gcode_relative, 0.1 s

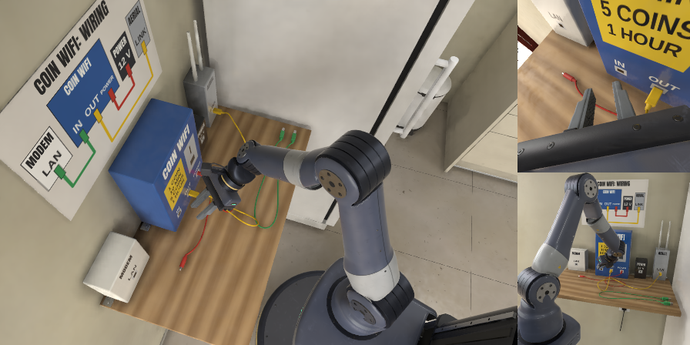R 544 32 90, 37 64 -68, 87 -49 1, 28. Camera 232 288 988, 23 -43 -87, -84 -53 4

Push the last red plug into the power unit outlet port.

G91 G1 X-3.8 Y14.9 Z-7.9 A0.0 B0.2 C5.6 S27.8
